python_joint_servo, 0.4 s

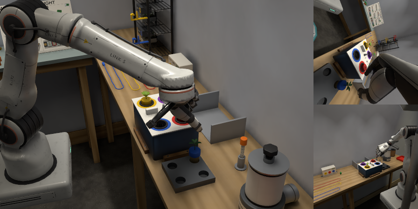R joints 29 13 102 -103 -92 49, 595 -91 168, 53 11 -84, -19 98 1, 31, tips 21 30 177, 21 103 178, 9 62 105, -14 57 94, -31 56 84. Torso joints 470. Base. Camera 303 -970 800, 17 83 -52, 97 -22 -3
arm.servo_j([0.510, 0.225, 1.781, -1.797, -1.604, 0.849])
arm.gripper.move(0.031)
arm.move_thumb(0.021, 0.030, 0.177)
arm.move_index(0.021, 0.103, 0.178)
arm.move_middle(0.009, 0.062, 0.105)
arm.move_ring(-0.014, 0.057, 0.094)
arm.move_little(-0.031, 0.056, 0.084)
torso.move(0.470)
base.move(0.000, 0.000, 0.000)

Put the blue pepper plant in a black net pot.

arm.servo_j([0.546, 0.357, 1.703, -1.809, -1.685, 0.762])
arm.move_index(0.021, 0.104, 0.178)
arm.move_little(-0.030, 0.056, 0.084)
